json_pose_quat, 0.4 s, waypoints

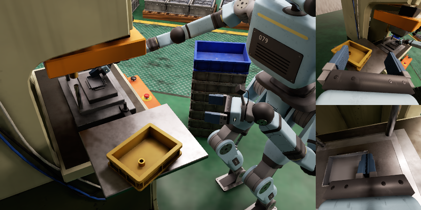R 776 -728 910, 89 -8 -45, -7 -100 4, 2. L 620 179 1255, 72 -70 -7, -70 -71 -6, 94. Camera 1164 782 1940, -37 -67 -65, -87 49 0
{"right": {"position": [0.776, -0.728, 0.910], "rotation": [0.035, 0.852, -0.018, 0.522], "gripper": 0.002}, "left": {"position": [0.620, 0.179, 1.255], "rotation": [0.238, 0.669, -0.295, 0.639], "gripper": 0.094}}

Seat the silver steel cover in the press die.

{"right": {"position": [0.777, -0.726, 0.908], "rotation": [0.026, 0.853, -0.021, 0.521], "gripper": 0.022}, "left": {"position": [0.620, 0.179, 1.254]}}
